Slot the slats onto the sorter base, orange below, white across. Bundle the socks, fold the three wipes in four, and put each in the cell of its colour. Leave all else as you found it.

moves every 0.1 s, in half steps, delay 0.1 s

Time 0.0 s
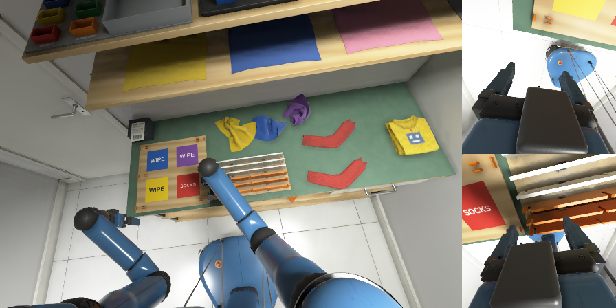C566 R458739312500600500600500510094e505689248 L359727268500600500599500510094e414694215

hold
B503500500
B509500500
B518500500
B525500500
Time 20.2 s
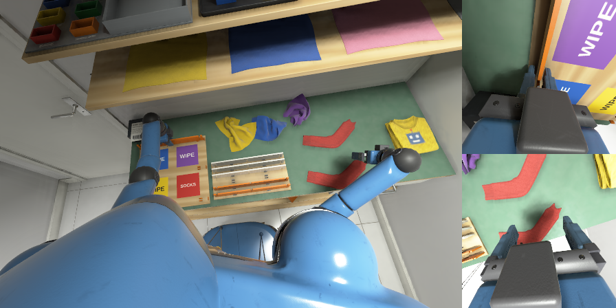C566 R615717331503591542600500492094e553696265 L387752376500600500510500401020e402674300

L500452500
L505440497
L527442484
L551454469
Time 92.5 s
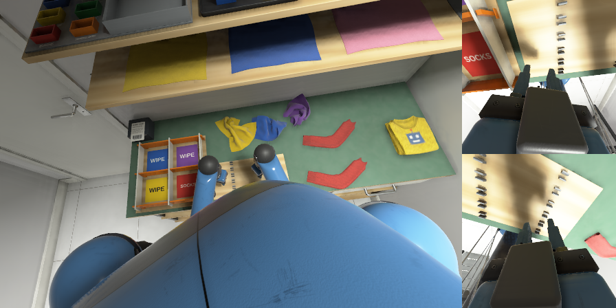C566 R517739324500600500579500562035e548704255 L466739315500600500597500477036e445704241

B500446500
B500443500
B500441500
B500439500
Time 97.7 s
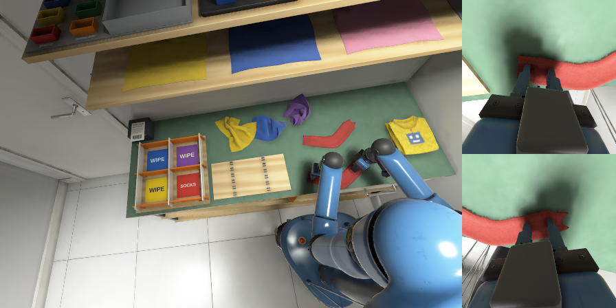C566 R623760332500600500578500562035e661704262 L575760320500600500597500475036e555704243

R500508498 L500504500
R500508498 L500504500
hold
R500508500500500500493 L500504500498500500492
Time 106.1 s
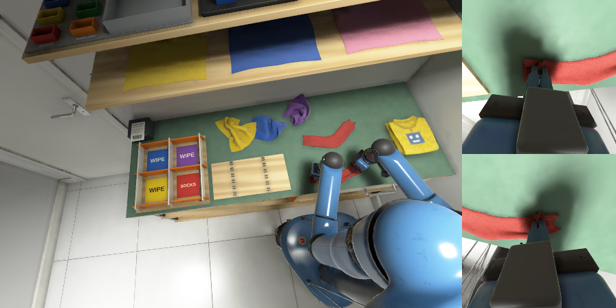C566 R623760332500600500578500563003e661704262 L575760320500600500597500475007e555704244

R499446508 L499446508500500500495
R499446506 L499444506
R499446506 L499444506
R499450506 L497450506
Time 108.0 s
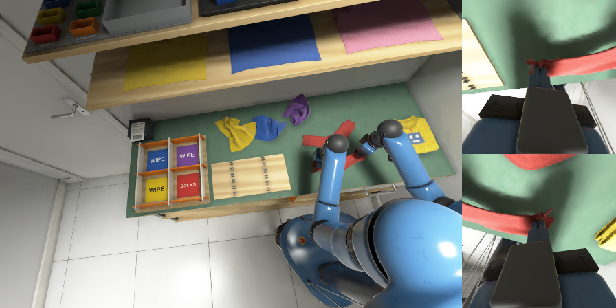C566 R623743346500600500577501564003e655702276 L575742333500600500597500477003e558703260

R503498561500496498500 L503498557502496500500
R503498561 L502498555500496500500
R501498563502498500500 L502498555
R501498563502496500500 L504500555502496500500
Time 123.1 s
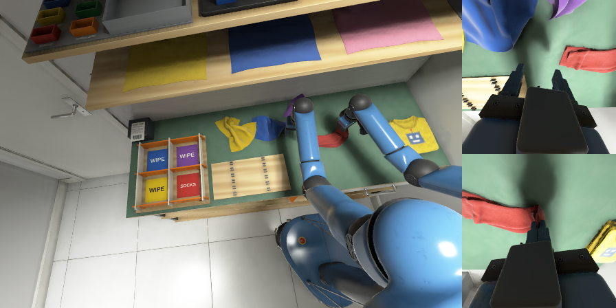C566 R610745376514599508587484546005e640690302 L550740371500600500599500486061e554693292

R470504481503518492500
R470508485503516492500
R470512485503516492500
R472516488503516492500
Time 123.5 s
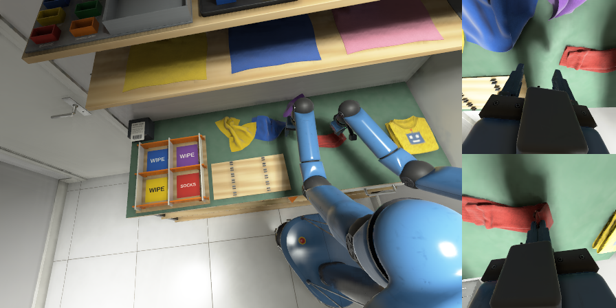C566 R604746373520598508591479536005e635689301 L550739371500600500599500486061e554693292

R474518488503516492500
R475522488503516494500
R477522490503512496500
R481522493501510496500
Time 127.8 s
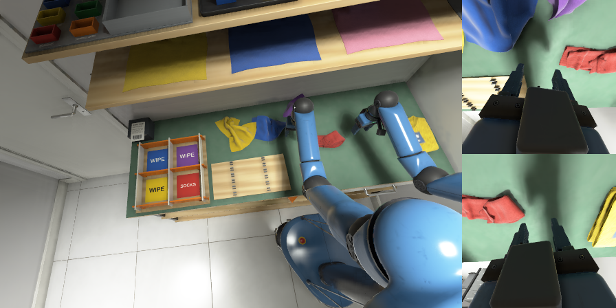C566 R629739372500600500596499527049e652695296 L550740371500600500599500486061e553693292

R514500500
R504500501
R500500500
hold
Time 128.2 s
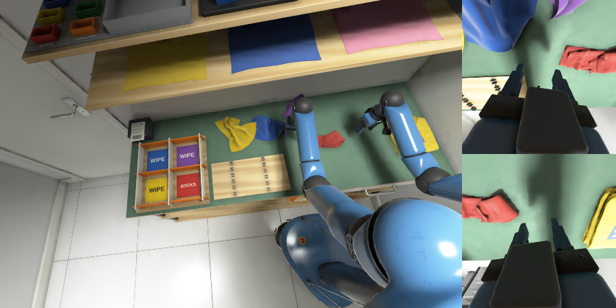C566 R631739372500600500596500527049e652695296 L550740371500600500599500486061e553693292

hold
R505500497 L510504500500500500497
R513500494500502500500 L520510499500502498494
R521498493500504500500 L535518499501502496500
R526498490500504500500 L544522501499500496490
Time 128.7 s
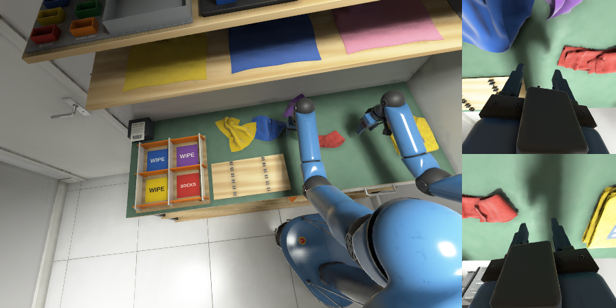C566 R633739371500600500597500526049e653696295 L553741370501600500599499485056e555693291

R528500488500504500500 L548524501499500496500
R530500488500504500500 L548526503501502494496
R528500490500504500500 L546528501499502494500
R528500490500506500500 L542530500499502494500
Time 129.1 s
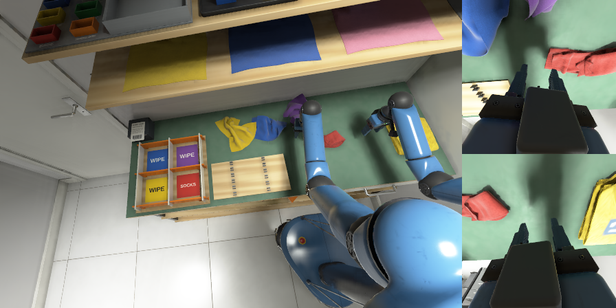C566 R640739369500600500597500523049e656698292 L565748371505600499599495484047e558693292

R528500488 L528538500
R528500488500504500500 L514546500
R522498491500504500500 L506540499
R515500494 L502526500
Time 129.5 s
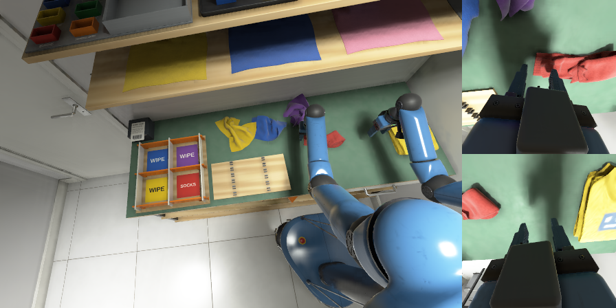C566 R646739366499600500598501519049e658699289 L569757371507600499598493484047e559692292

R507500497 L500512500
hold
hold
hold
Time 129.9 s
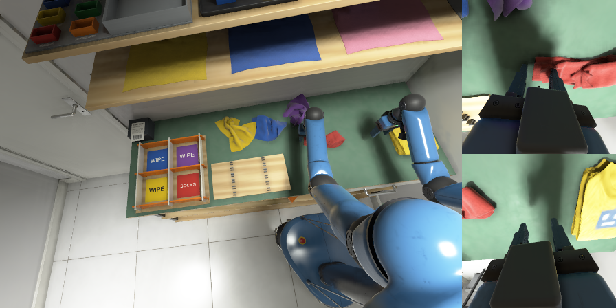C566 R647739366500600500598500519049e658699289 L569759371507600499598493484047e559692292

L500500500
L500502500
L500504500
hold
L500502500
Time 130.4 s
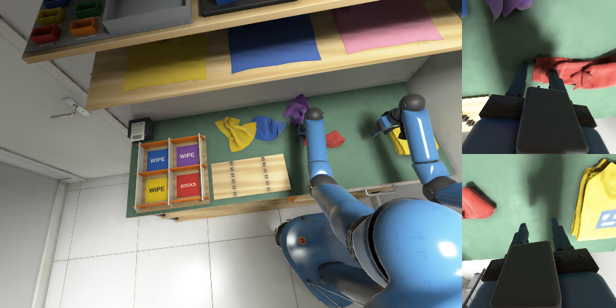C566 R647739366500600500598500519049e658699289 L569759371507600499598493484047e559692293

hold
L502502498500500500492
L504500499
L506500499500500500484
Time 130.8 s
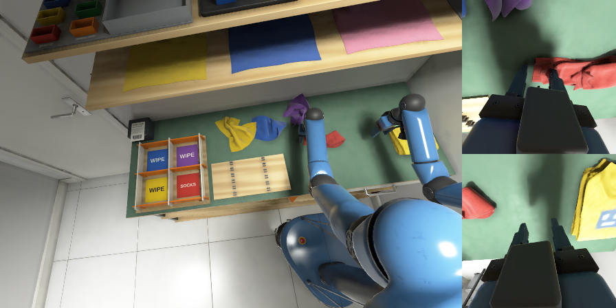C566 R647739366500600500598500519049e658699289 L570760371507600499598493484033e559692293

L507500497
L507500497500500500493
L508500499
L506500499500500500492
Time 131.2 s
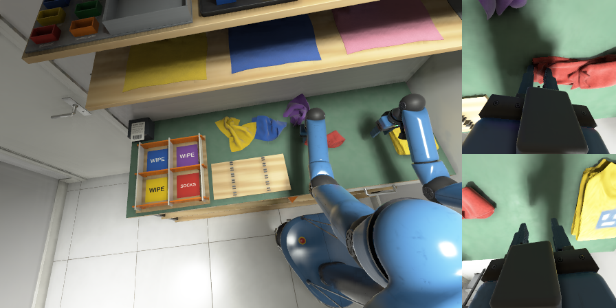C566 R647739366500600500598500519049e658699289 L571759371507600499598493484023e560692292

L506500499
L506502499500500500492
L509502497500500500492
L509502497
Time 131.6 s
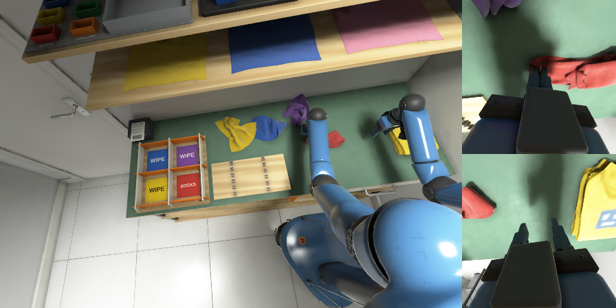C566 R647739366500600500598500519049e658699289 L573759370507600499598493484005e560692292

L507504497500500500495
L506502499
L504502499
L502504498
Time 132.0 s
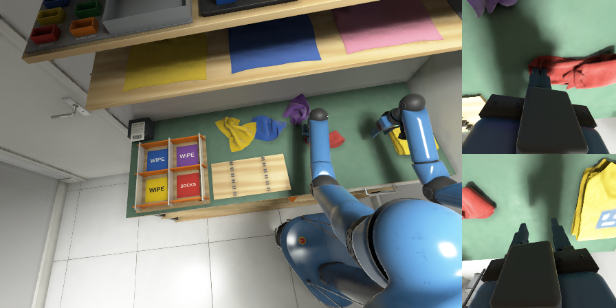C566 R647739366500600500598500519049e658699289 L574760370507600499598493484003e561692292

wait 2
L502496500500500502500
L504492499499500504500
L506484499501500506500
L506476499501500508500
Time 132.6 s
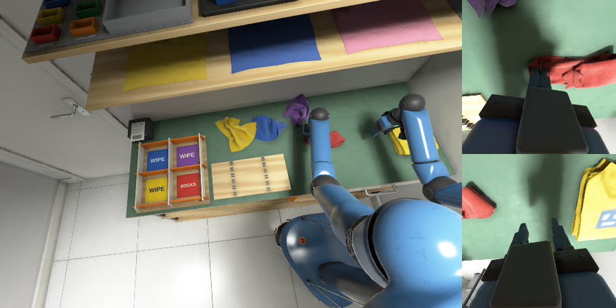C566 R647739366500600500598500519049e658699289 L574758370505600499599495484003e561693292

L508472499501498508500
L512472500501498508500
L514474498501498508500
L516476498501496506500
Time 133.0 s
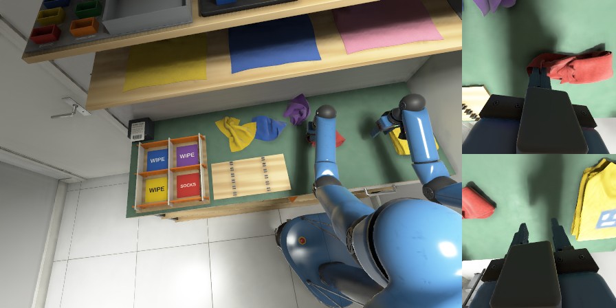C566 R647739366500600500598500519049e658699289 L576752370499600500599501485003e564693291

L516478498501494506500
L516478498501496506500
L512482498501498504500
L508488499499498504500
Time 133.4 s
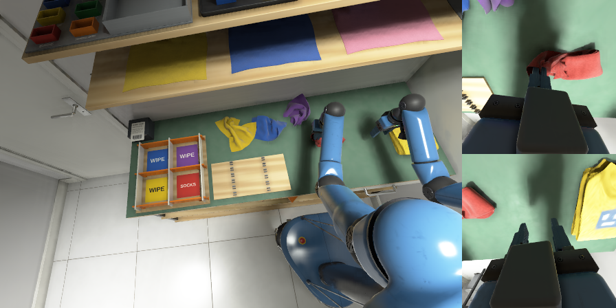C566 R647739366500600500598500519049e658699289 L580747370494600501599506488003e566692291

L504494499500498502500
L502498500
hold
hold
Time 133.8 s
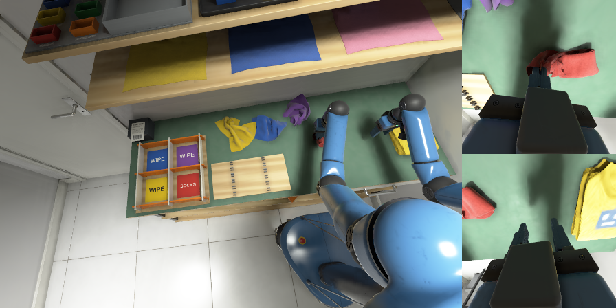C566 R647739366500600500598500519049e658699289 L581747370493600501599507489003e566692292

hold
L504498501500500502500
L508496499499498504500
L514494500501496504500
L520494501501494506500
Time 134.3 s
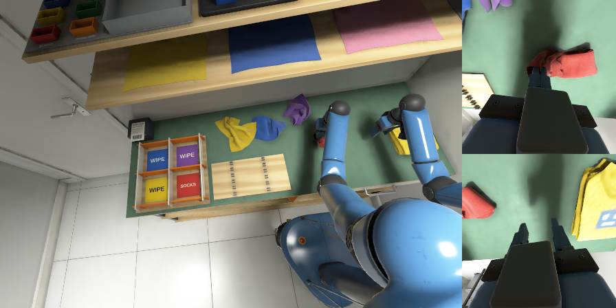C566 R647739366500600500598500519049e658699289 L582746370491600501599509490003e567692292

L524492500501494508500
L528492500501494508500
L528496500501492508500
L529498498500492510500
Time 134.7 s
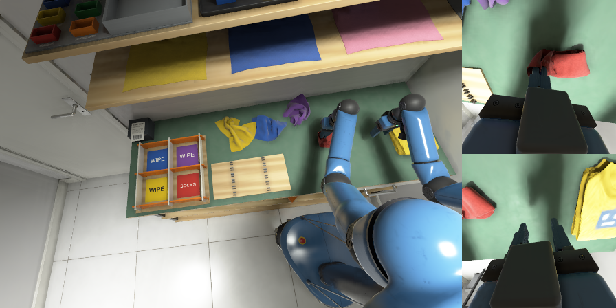C566 R647739366500600500598500519049e658699289 L588745370485599501599515496003e572690294

L531500499500492510500
L528504500500490510500
L528506502501490508500
L526508500499490508500
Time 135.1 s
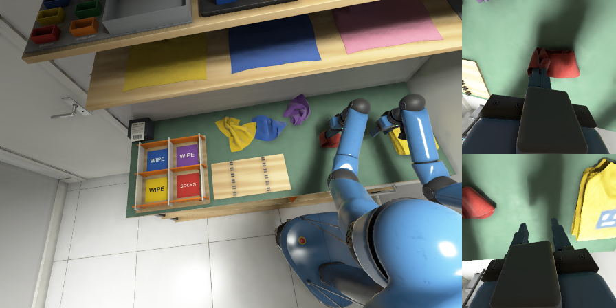C566 R647739366500600500598500519049e658699289 L594745370478598500598522502003e577687297

L526512500499490510500
L526516502500492510500
L524516502501492508500
L522518503499492506500
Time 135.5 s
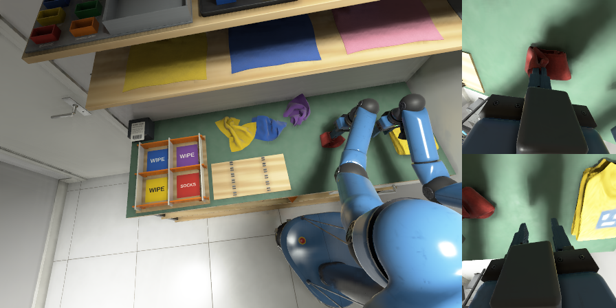C566 R647739366500600500598500519049e658699289 L600748370471596498595529509003e582682301

L518518503499494506500
L516514502499494506500
L512512500499496504500
L508506499500498502500
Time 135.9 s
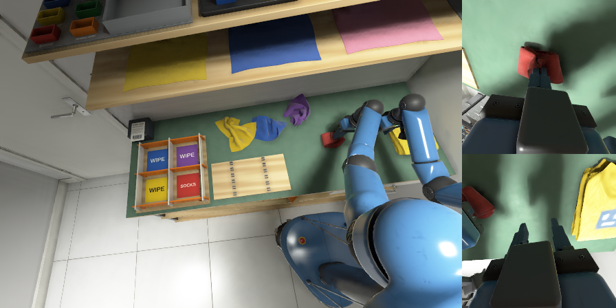C566 R647739366500600500598500519049e658699289 L604753371467594495593534513003e587675306

L504502501
L500500500500498500500
hold
L500500500
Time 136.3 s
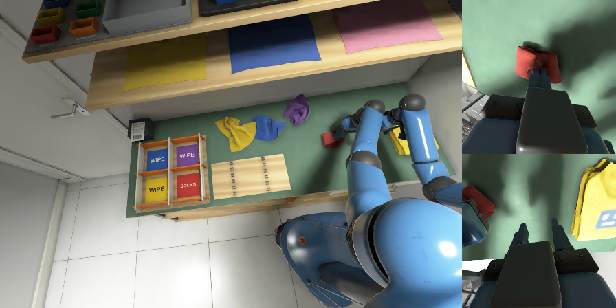C566 R647739366500600500598500519049e658699289 L604753371466594495593534514003e588674307

hold
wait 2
L500500500500500500517
hold
hold
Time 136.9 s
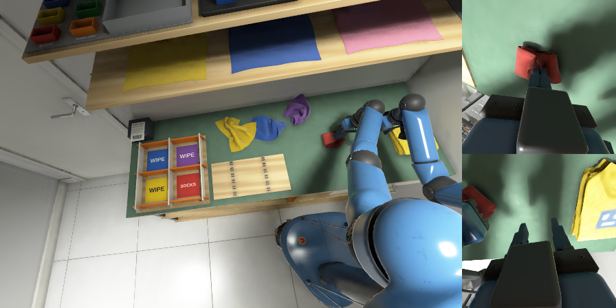C566 R647739366500600500598500519049e658699289 L604753371466594494593534514007e588674307

hold
hold
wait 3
L506498499
L512498500
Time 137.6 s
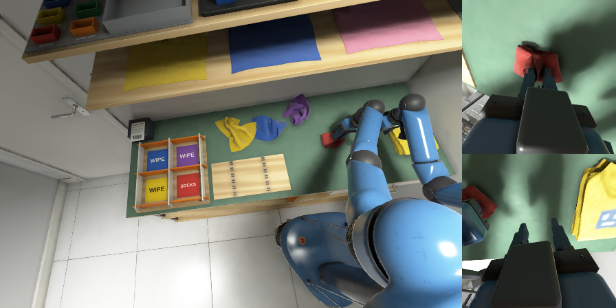C566 R647739366500600500598500519049e658699289 L605753371466594494593534514020e588674307

L514496502
hold
L502498500
hold
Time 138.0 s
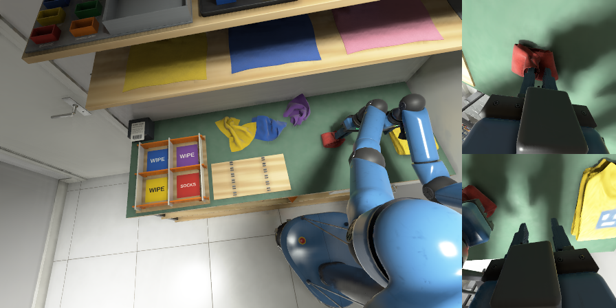C566 R647739366500600500598500519049e658699289 L607753371466594495593534514020e590672308

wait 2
R507498497500502500500 L504496501500500500540
R511498496 L510490501500502498500
R515498494500502500500 L514480500501504494500
R522498491500504500500 L514472500501504490500
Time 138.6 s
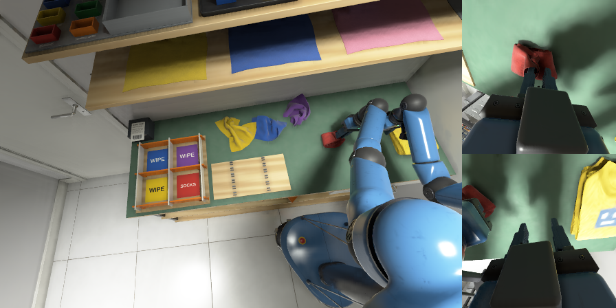C566 R649739365500600500598500518049e659699288 L609750372468595495594532513028e589673307

R526498490500504498500 L512464500502506488500
R528496488500504498500 L508462501502506486500
R528496486500506500500 L492470499502504484500
R530498488 L472480496500502484500
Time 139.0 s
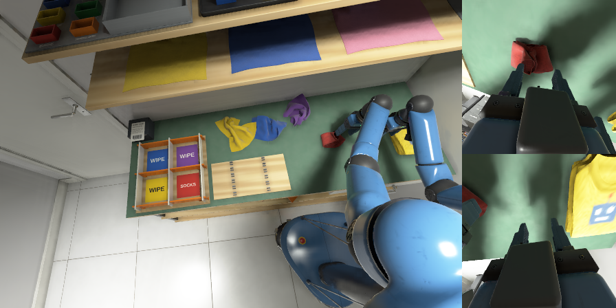C566 R655738363500600500599500514049e661700285 L610743372479598498597522510060e585680302

R530498488500504500500 L462488494500500484500
R528496488500506500500 L460490496502500486500
R527498484 L460490496502500486500
R525498482500502500500 L462490494500500486500
